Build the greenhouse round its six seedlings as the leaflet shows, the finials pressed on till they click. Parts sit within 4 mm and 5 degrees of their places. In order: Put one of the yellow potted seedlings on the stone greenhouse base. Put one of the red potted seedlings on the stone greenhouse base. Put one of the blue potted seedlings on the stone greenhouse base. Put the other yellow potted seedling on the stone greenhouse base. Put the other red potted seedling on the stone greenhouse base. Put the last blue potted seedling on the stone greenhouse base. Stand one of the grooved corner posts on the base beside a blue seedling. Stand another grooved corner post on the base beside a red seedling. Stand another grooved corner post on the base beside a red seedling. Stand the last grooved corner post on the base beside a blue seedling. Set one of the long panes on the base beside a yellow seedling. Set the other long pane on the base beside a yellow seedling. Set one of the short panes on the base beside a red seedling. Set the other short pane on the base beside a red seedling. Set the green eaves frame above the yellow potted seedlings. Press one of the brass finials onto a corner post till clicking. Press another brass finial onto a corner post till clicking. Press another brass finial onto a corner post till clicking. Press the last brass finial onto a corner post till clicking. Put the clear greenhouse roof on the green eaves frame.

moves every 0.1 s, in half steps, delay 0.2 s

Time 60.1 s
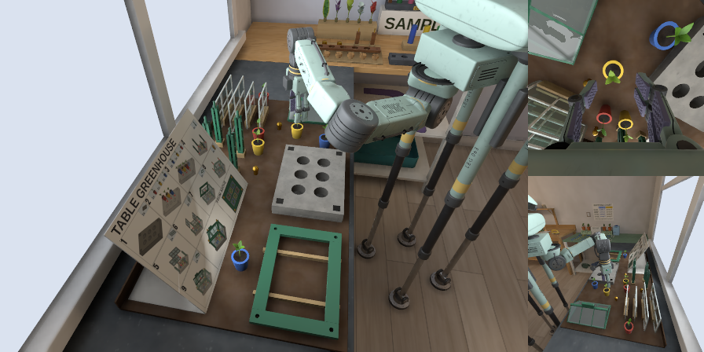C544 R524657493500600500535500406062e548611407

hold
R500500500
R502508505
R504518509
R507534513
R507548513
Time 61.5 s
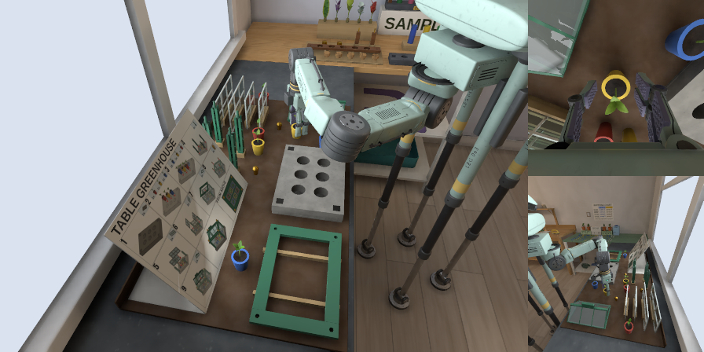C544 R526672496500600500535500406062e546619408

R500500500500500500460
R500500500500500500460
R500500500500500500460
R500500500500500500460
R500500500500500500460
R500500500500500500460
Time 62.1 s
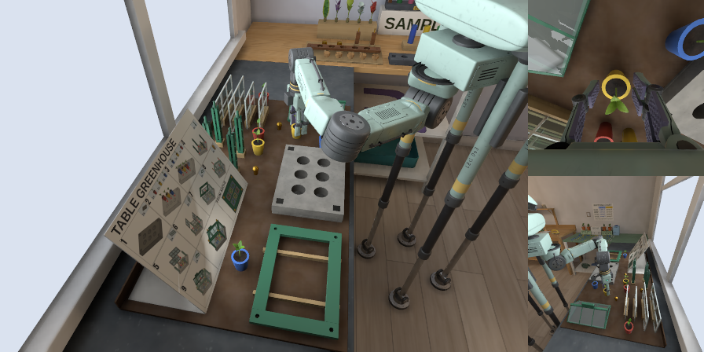C544 R526672496500600500535500406050e546619408

R500500500500500500490
R500500500500500500490
R500494500500500500490
R500484500
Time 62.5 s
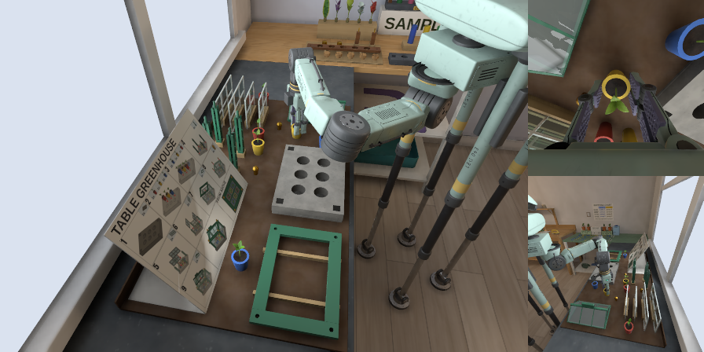C544 R526672496500600500535500406041e546619408

R500466500e504478502
R499446497e505470503
R500430487501498498500e514464494
R500426466499496497500
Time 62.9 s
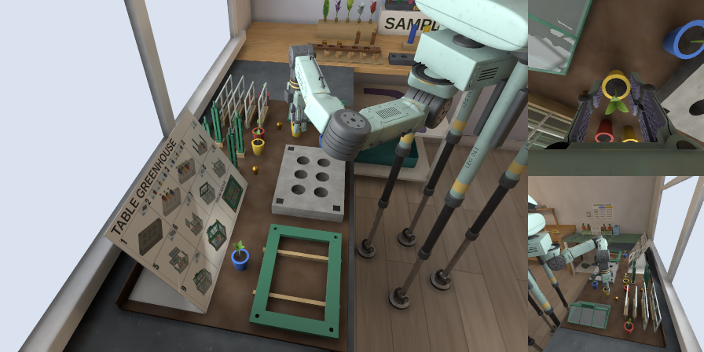C544 R526669496499600500535500406041e546617408

R499438438498492499500
R499462413500490500500e566478440
R500488395500488500500e587480427
R500506391500488500500e590494430
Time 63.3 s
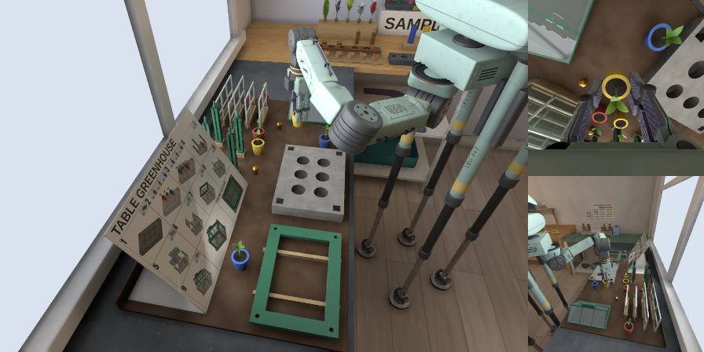C544 R526655489500600500537500407041e551610404

R501514389498486499500e583518435
R500516386498486499500e583522443
R500514391498486499500e591496454
R500514391498486499500e591490463
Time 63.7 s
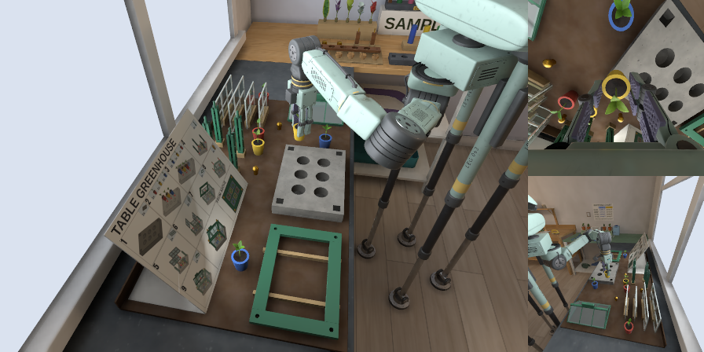C544 R525654466500600500546500411041e570610389

R499512397498488499500e579504468
R499512413499490502500
R498508436499492502500
R500506457
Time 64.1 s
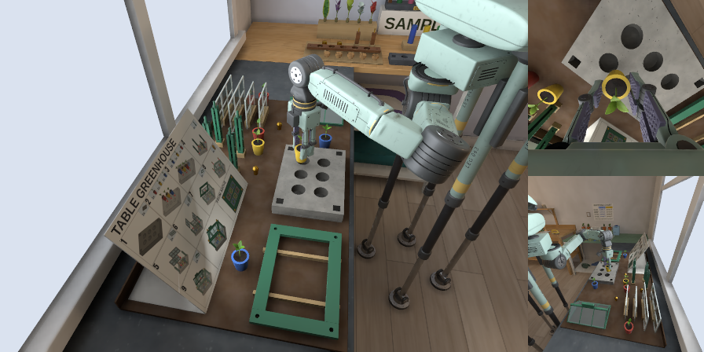C544 R525657446501600500554500416041e588611380

R501502478498498499500
hold
hold
hold
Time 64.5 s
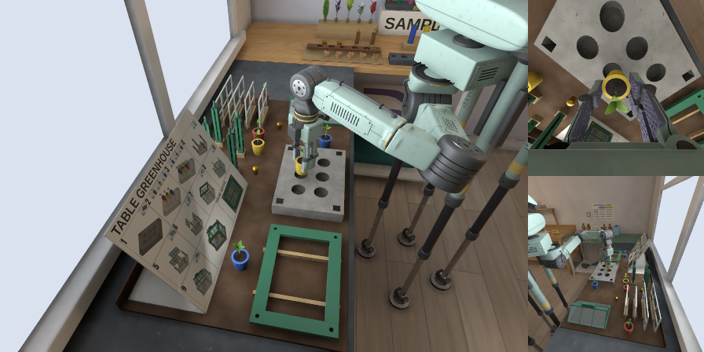C544 R525659433500600500557500418041e594614377

hold
R499508506
R499518511
R498530512499500502500
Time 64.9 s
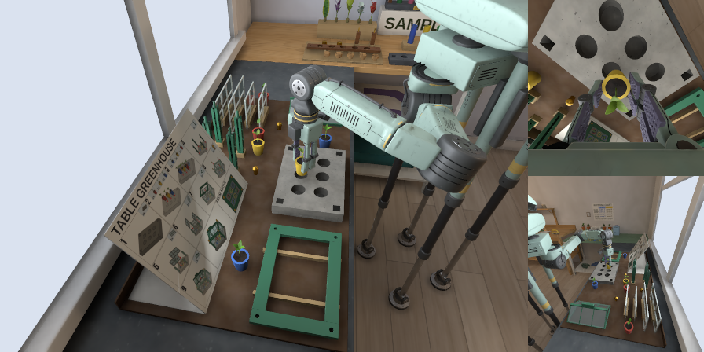C544 R525659433500600500558500418041e594613377

R498538512
R500538509e496514498
R500536504e502512496
R500526500
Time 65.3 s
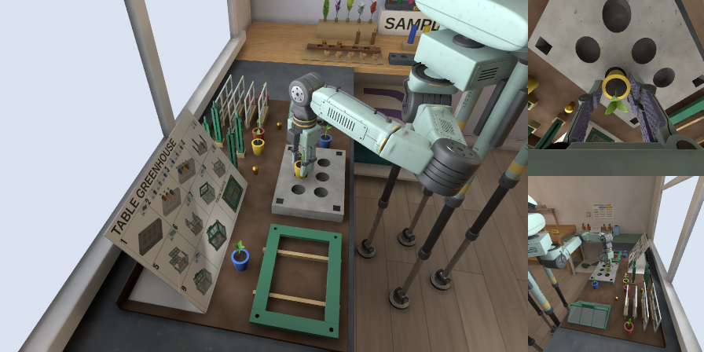C544 R525666436499600499558500418041e593616377

R500518500
hold
hold
R500504500500500500510
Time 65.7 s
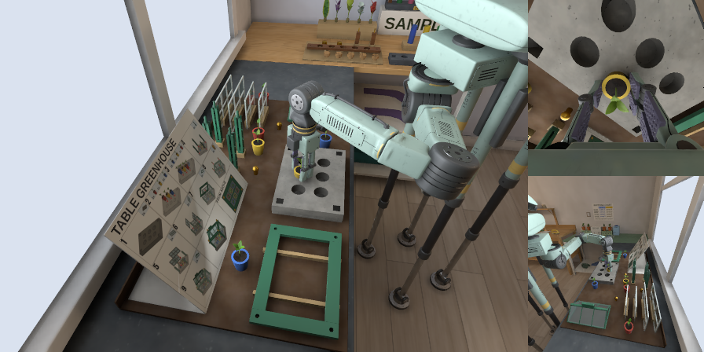C544 R525670436499600499558500418041e593618377

hold
hold
hold
R500496500
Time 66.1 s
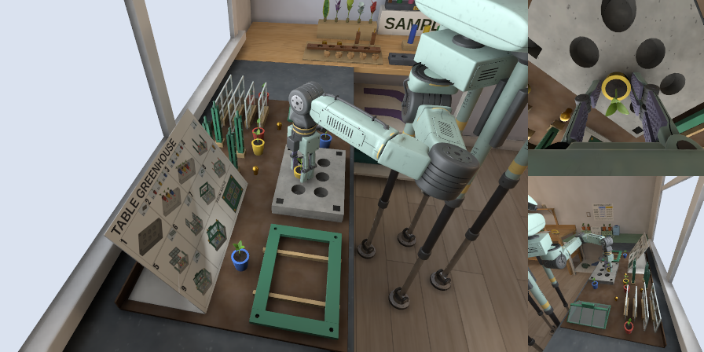C544 R525671436499600499558500418048e593619377

R500488500
R500476500
R500454500
R500432500
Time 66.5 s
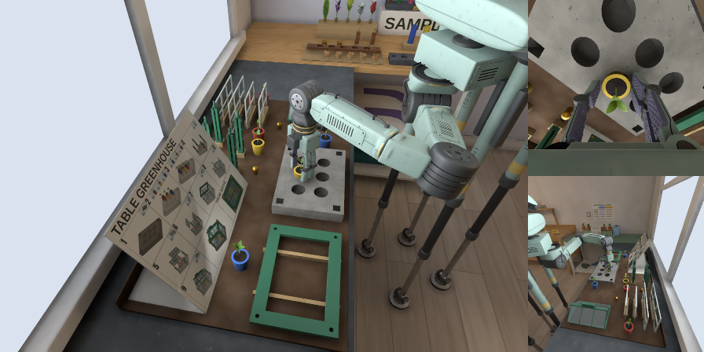C544 R525669436499600499558500418051e593618377

R497416505500498500500e496452512
R491408513500496500500
R479424534500492500500
R465450556501486498500
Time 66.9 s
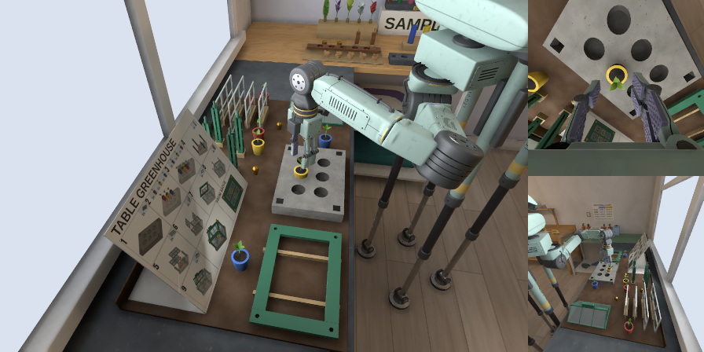C544 R524657436499600499558500419051e592612378

R452480576501480498500
R443496590500476500500e417462553
R439504597500474500500e415466561
R439504597502474501500e414474567
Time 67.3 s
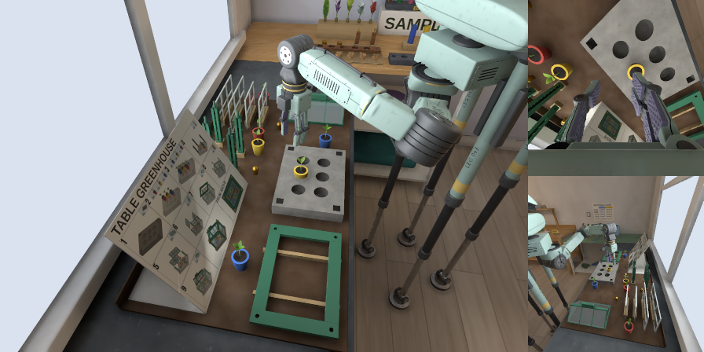C544 R516645449500600499567500426051e581603385

R438504598502474501500e416486568
R439508597502474501500e411512568
R440516595501474503500e415524570
R442526591502476501500e426516574
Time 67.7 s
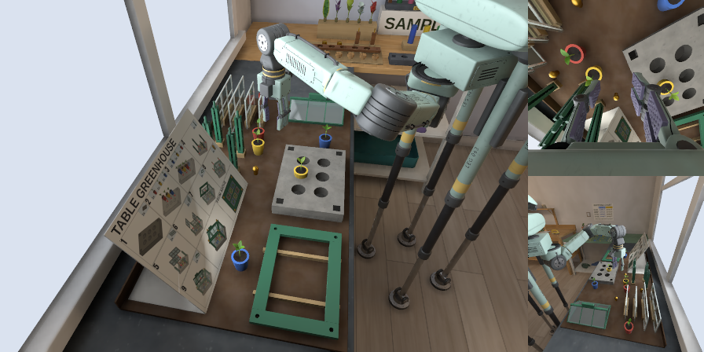C544 R504646470501600499580499440051e563597399

R452534576502480501500
R464540558501484503500
R478538532
R491530513501496503500
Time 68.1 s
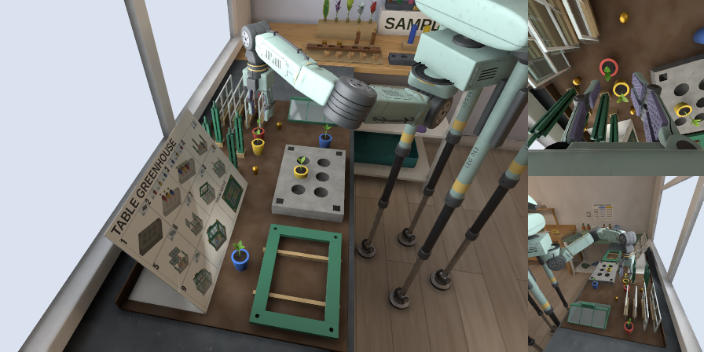C544 R493651488501600500589499454051e547600414

R498516504
R500506500
hold
hold
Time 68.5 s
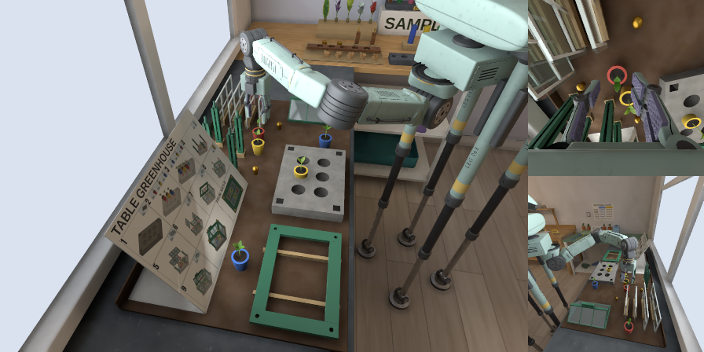C544 R491656491500600500590500457051e544603418

R501508498500500500511
R501520498
R500538496
R500552496
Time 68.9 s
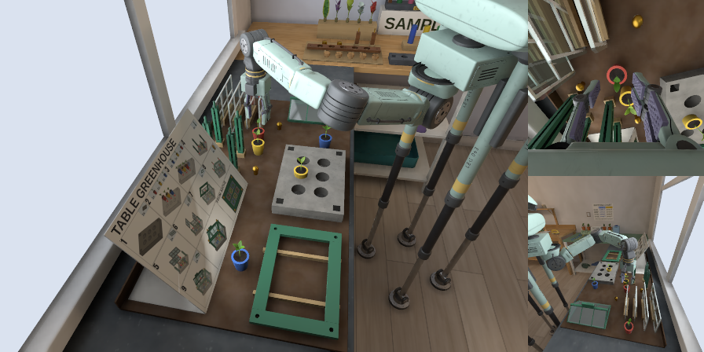C544 R491658490500600500590500457055e544603417

R501554498501502498500e497520494
R500546500
R500534500500500500500
R500524500
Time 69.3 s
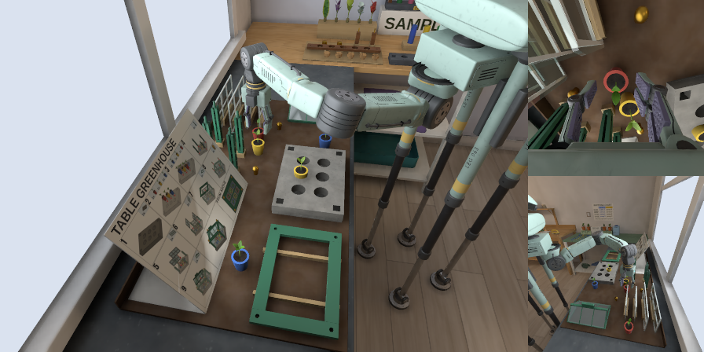C544 R491668490500600500590500456062e543608416

R500512500
hold
hold
hold
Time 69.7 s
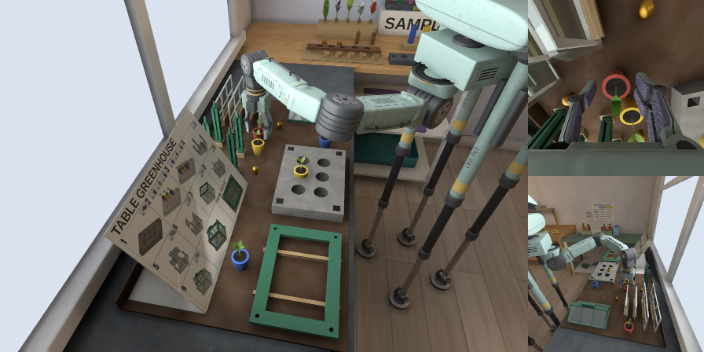C544 R491672490500600500590500456062e543610415

R500500500500500500460
R500500500500500500460
R500500500500500500460
R500500500500500500460
R500500500500500500460
R500500500500500500460
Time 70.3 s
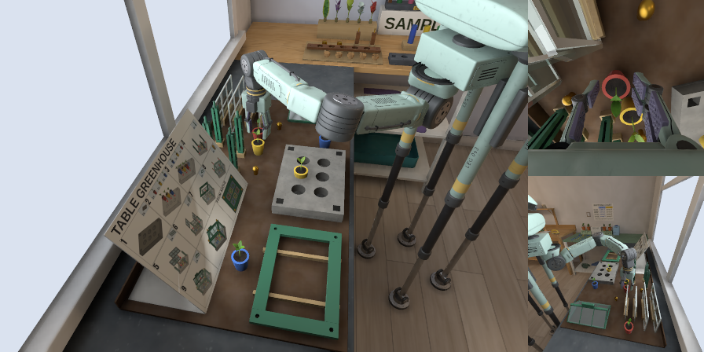C544 R491672490500600500590500456050e543610415

R500500500500500500490
R500500500500500500490
R500494500500500500490
R500486500
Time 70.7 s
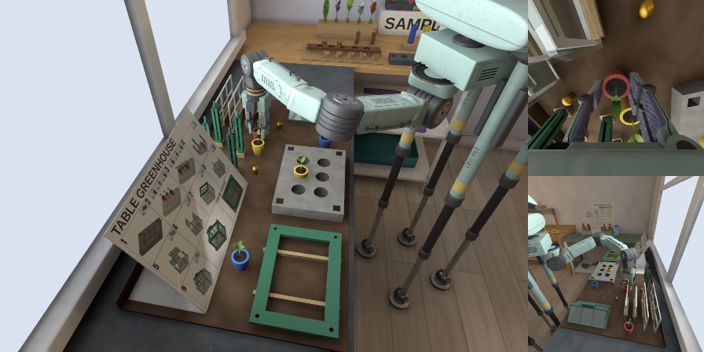C544 R491672490500600500590500456041e543610415

R500468500
R500446500
R501422498e510460507
R500408496
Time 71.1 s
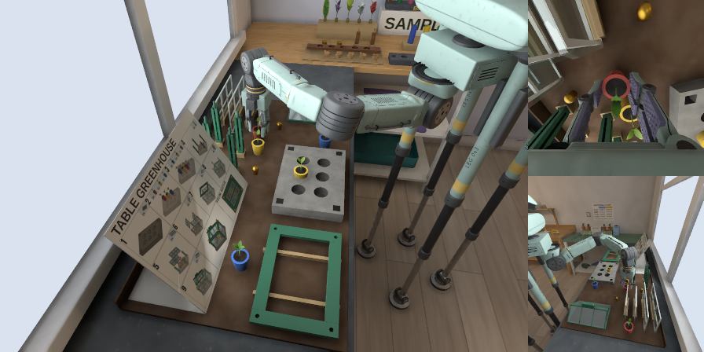C544 R491670490500600500590500456041e543609416

R502406483
R505424462
R509452437e534480466
R512480415e544492449
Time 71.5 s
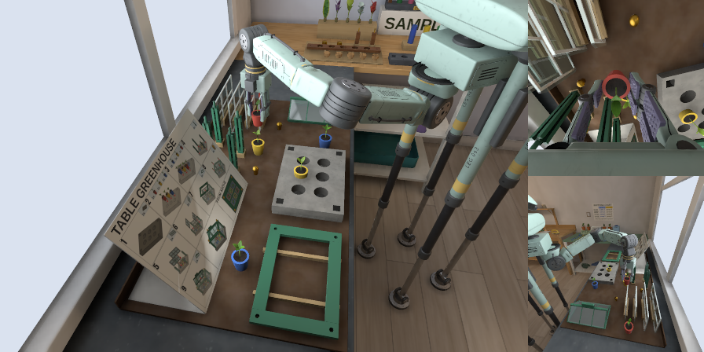C544 R491653489500600500590500456041e545601416

R516496399e552502437
R518504394e556510435
R522502392e561510437
R526502393e564512441
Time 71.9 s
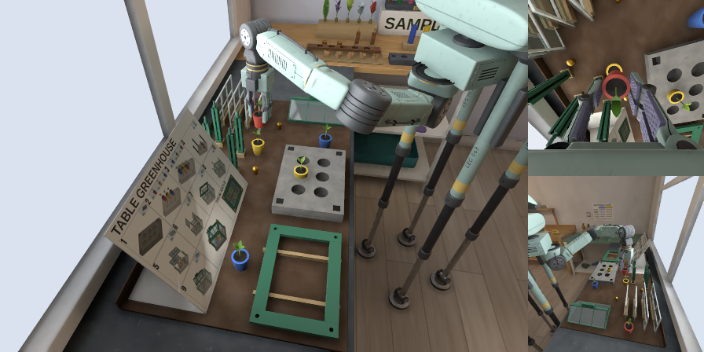C544 R493645475500600500590500456041e554599406

R530504394e566512445
R536504395e572514446
R544506397e577512450
R551508400
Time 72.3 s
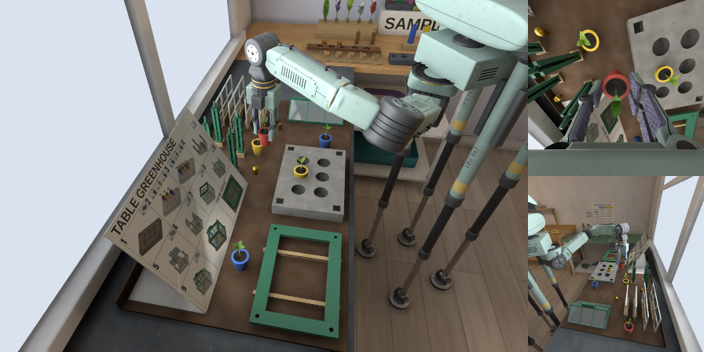C544 R499645449500600501590500456041e568601393

R560514414
R570524424
R567536443
R556546464e565524476
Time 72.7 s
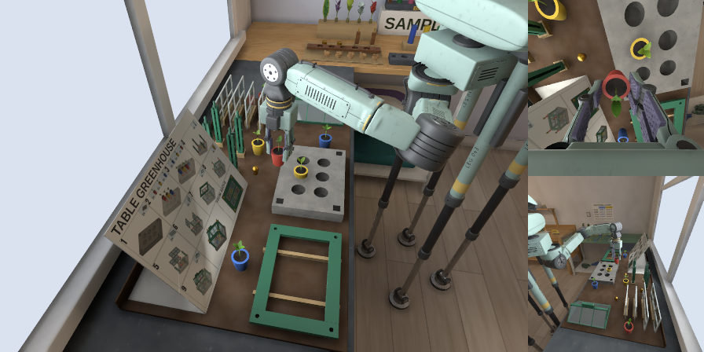C544 R509647428500600501590501456041e585605382

R536546483
R519532494
R507520499
hold
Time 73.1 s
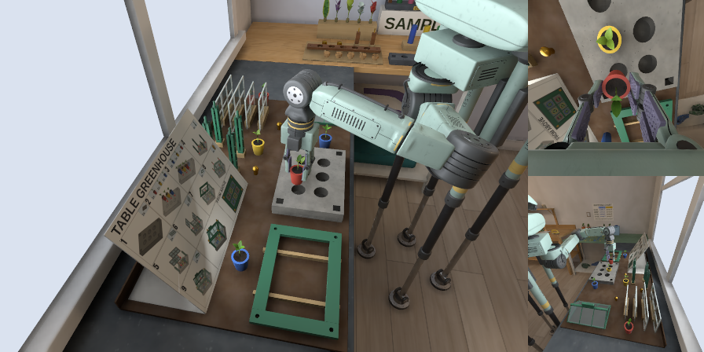C544 R521656420500600500590500456041e599611377

hold
hold
R498508499
R498518499
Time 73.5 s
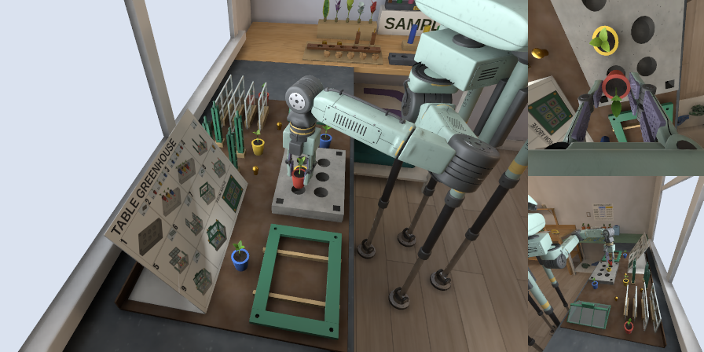C544 R522659420500600500590500456041e600612376

R498530499
R498538499497500501500
R500540500
R500534500
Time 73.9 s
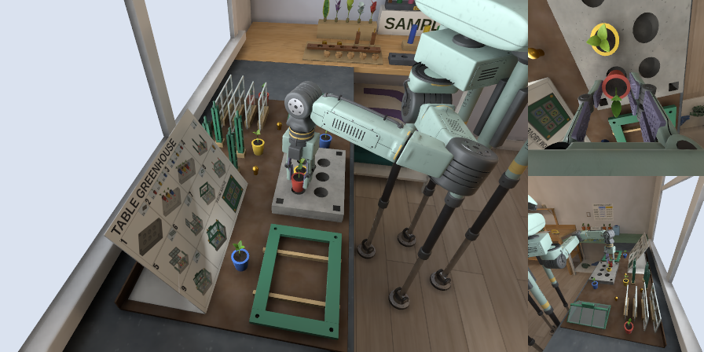C544 R521663419500600500590500456041e600614376

R501526498
R500516500
R500508500
hold
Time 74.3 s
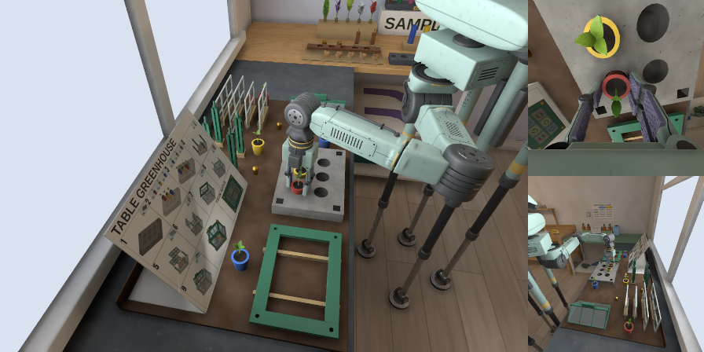C544 R522670419500600499590499456041e600618375

hold
R500502500500500500510
hold
hold
hold
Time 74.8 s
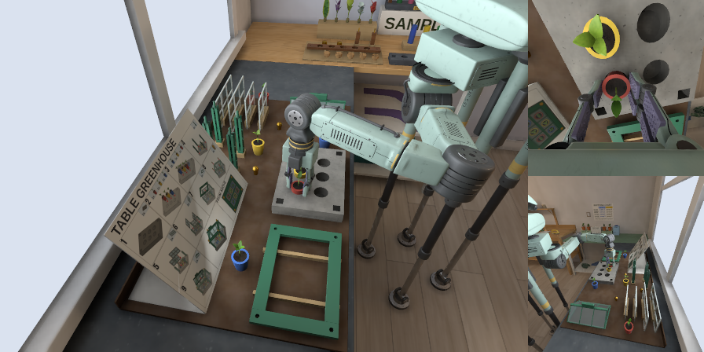C544 R522670419500600499590499456042e600619375

R500496500
R500486500e501484503
R500468500
R500448500
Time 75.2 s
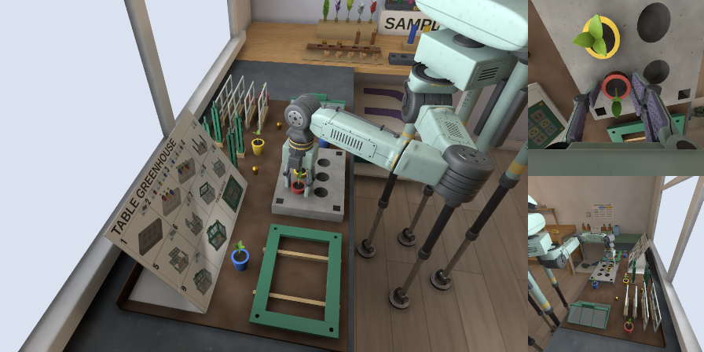C544 R522670419500600499590499456051e600619375

R498428499
R496412495
R490416485500502500500e493460512
R479434468500504500500e490470510
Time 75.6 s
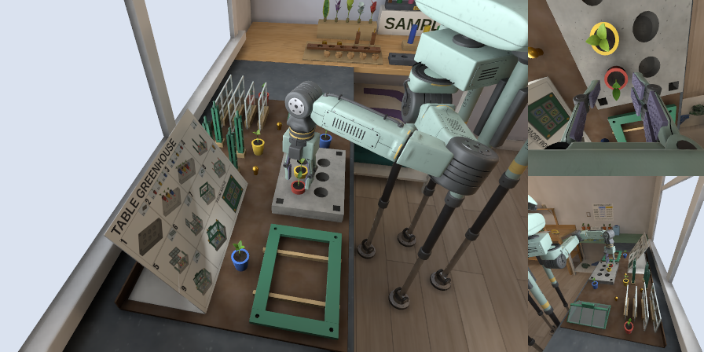C544 R521660419500600499590500456051e600613376

R463458446501506498500e485486508
R451482426501510498500e478494506
R442498414500512500500e481482510
R441502411499512502500e475482512
